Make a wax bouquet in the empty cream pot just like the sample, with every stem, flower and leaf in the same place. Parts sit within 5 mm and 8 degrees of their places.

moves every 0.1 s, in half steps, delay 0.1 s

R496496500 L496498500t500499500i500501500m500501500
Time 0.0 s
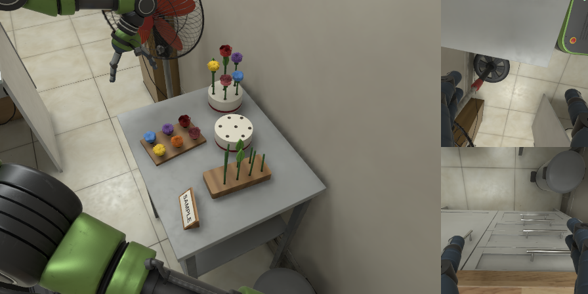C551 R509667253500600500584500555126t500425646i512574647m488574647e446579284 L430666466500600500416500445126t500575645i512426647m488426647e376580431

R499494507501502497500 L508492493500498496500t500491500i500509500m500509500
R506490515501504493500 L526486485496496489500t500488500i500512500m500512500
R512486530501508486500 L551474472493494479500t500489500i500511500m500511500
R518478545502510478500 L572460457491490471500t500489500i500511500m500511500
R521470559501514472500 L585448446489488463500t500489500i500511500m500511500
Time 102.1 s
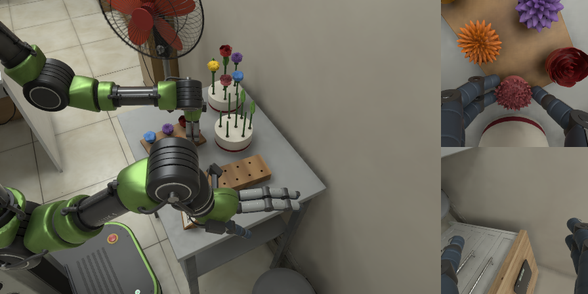C551 R525636315587549507549413504126t500425646i512574647m488574647e410636306 L482697425500600500503500600037t500528646i512474647m488474647e396629401

Lt500495500i500506500m500506500
Lt500499499i500502499m500501499
Lt500496498i500504498m500504498
Lt500494498i500505498m500504498
R498498501
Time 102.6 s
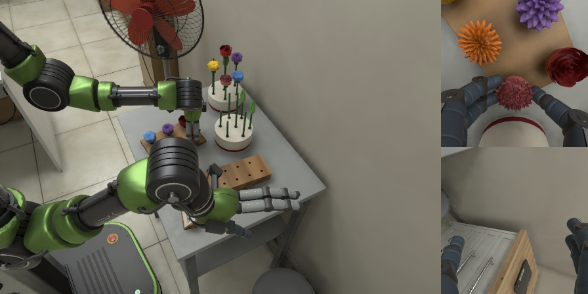C551 R525636315587549507549413504126t500425646i512574647m488574647e410636306 L482697425500600500503500600031t500526645i512477647m488477646e396629401

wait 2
L498482501
L500462500
L510436501
L523418504
L541402504
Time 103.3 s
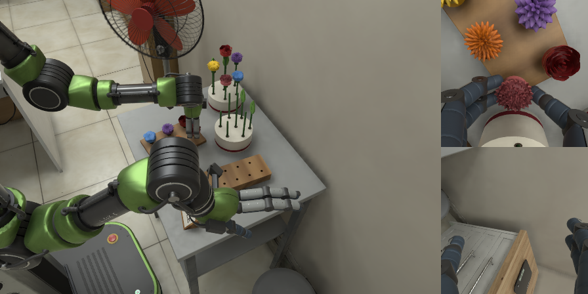C551 R525636315587549507549413504126t500425646i512574647m488574647e411636306 L483692425500600500503500600031t500525645i512477647m488477646e396629401

L556394506501500502500
L568392508500500504500
L577398507500498504500
L580414508501498506500
L576436508
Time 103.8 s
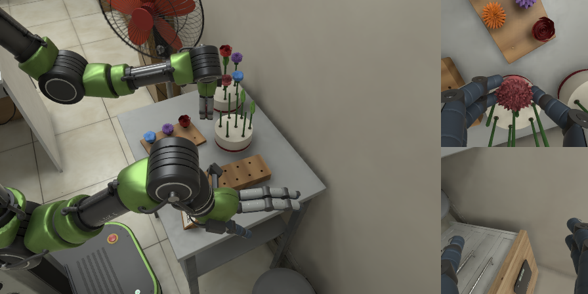C551 R525636315587549507549413504126t500425646i512574647m488574647e411636306 L497669427498600500503500600031t500525645i512477647m488477646e413620403

L556468506500500504500
L536492503
L515504503
hold
hold
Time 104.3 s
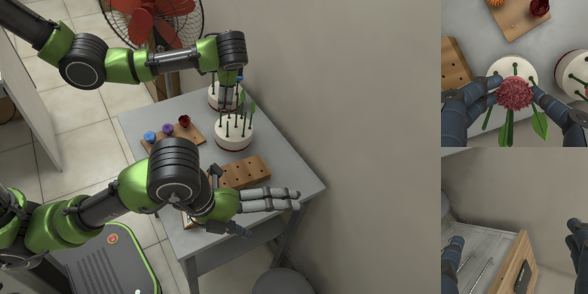C551 R525636315587549507549413504126t500425646i512574647m488574647e410636306 L507664427495600500503500600031t500525645i512477647m488477646e422613403

hold
L491504500
L485510502
L483512503
L483512503
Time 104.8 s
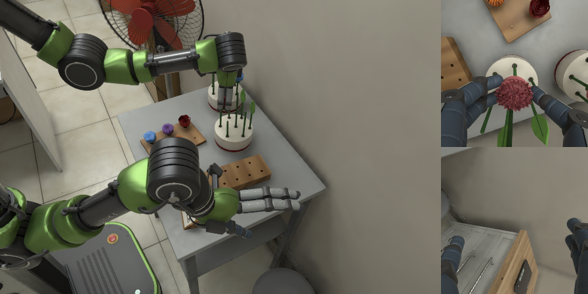C551 R525636315587549507549413504126t500425646i512574647m488574647e410636306 L505665428495600500503500600031t500525645i512477647m488477646e421614403

L488510502
L491510500
L496510500
L497512499503500501500
L498514501
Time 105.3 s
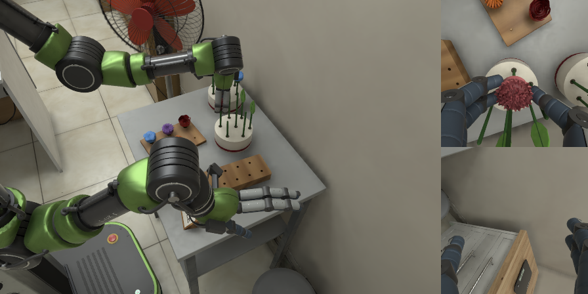C551 R525636315587549507549413504126t500425646i512574647m488574647e410636306 L504668428495600500503500600031t500525645i512477647m488477646e420615403

L497514499
L495512498
L490510499
hold
hold
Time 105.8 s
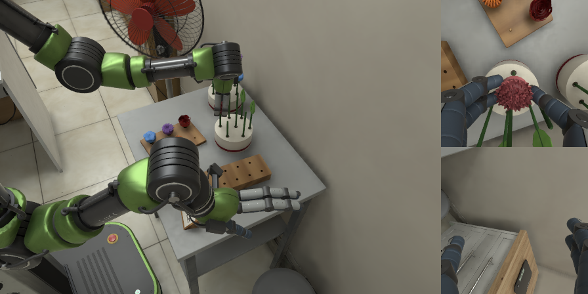C551 R525636315587549507549413504126t500425646i512574647m488574647e410636306 L503671428495600502503499600031t500525645i512477647m488477646e419615403

L503498501
L507500501
hold
hold
hold
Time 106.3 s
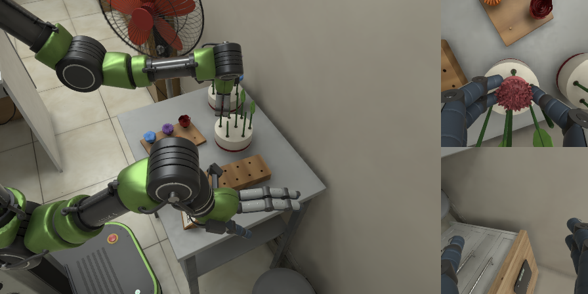C551 R525636315587549507549413504126t500425646i512574647m488574647e410636306 L504671428495600502503499600031t500525645i512477647m488477646e420615403

hold
Lt500498500i500502500m500502500
Lt500499500i500501500m500501500
Lt500501500i500498500m500498500
Lt500503500i500497500m500497500
Lt500504500i500496500m500496500
Lt500508500i500491500m500492500
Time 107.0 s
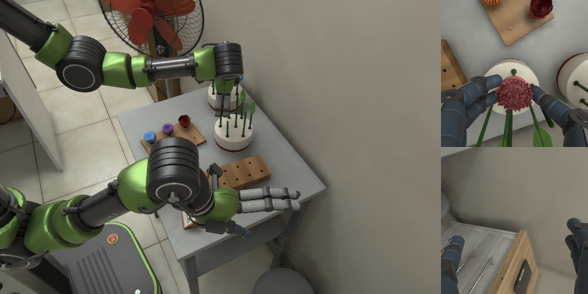C551 R525636315587549507549413504126t500425646i512574647m488574647e410636306 L504671428495600502503499600036t500528645i512475647m488475646e420615403

Lt500505500
Lt500504500
hold
Lm500499500
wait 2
L497480499
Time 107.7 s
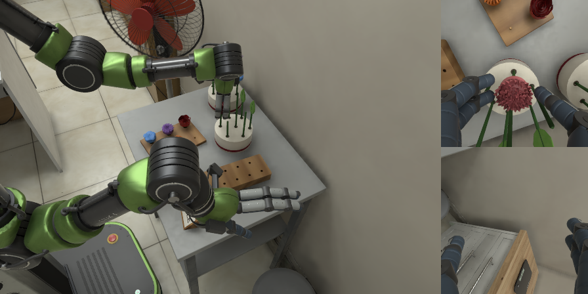C551 R525636315587549507549413504126t500425646i512574647m488574647e410636306 L504671428495600502503499600050t500534645i512467647m488467646e420615403

L497462499
L496450500
L488452500
L469466497497504499500
L444486494497508499500
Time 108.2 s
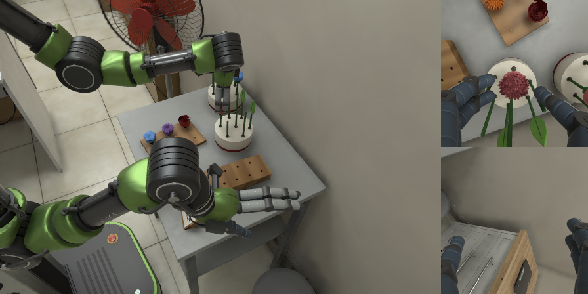C551 R525636315587549507549413504126t500425646i512574647m488574647e410636306 L504663428495600502503499600050t500534645i512467647m488467646e420615403

L415508490499512498500
L392526487499514498500
L379538485498516497500
L375544485498516497500
L376548487499514498500
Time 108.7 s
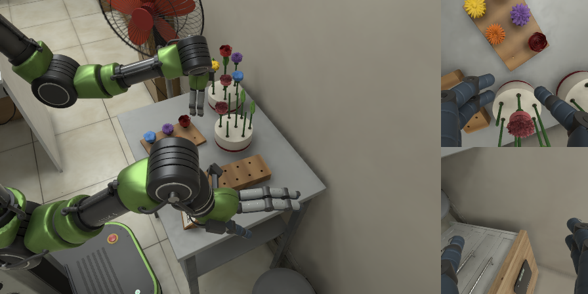C551 R525636315587549507549413504126t500425646i512574647m488574647e410636306 L484667425497600500512500599050t500534645i512467647m488467646e402627402

L378550486499514498500
L379554485499514498500
L381556484499514498500
L387558485499514498500
L396558487499514498500
